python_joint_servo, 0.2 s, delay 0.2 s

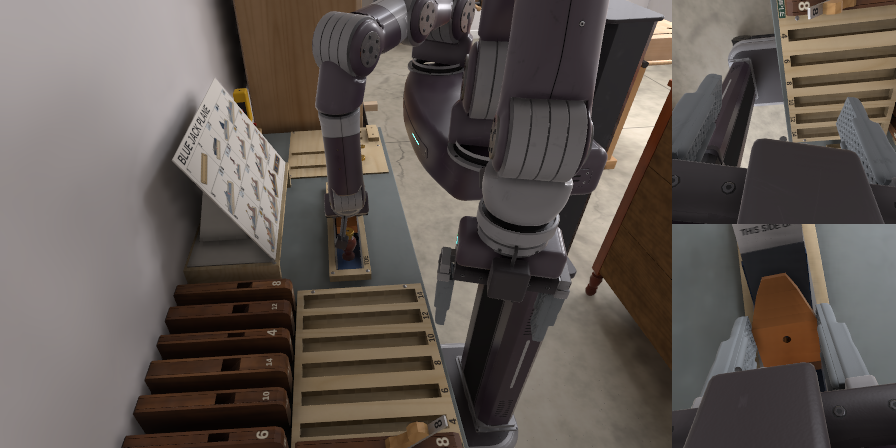R joints -50 80 1 103 137 -42 3, 276 -90 86, 0 -71 -71, -100 -1 1, 50. L joints 75 0 33 121 1 27 -1, 131 444 322, 0 -1 -100, 96 -28 1, 94. Torso joints 933. Base. Camera 296 759 716, 1 -79 -62, -100 3 -5
right.servo_j([-0.869, 1.398, 0.024, 1.792, 2.391, -0.729, 0.054])
right.gripper.move(0.050)
left.servo_j([1.304, -0.008, 0.580, 2.108, 0.012, 0.470, -0.025])
left.gripper.move(0.094)
torso.move(0.933)
base.move(0.000, 0.000, 0.000)

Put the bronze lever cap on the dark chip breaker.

right.servo_j([-0.852, 1.411, 0.031, 1.785, 2.364, -0.722, 0.069])
right.gripper.move(0.040)
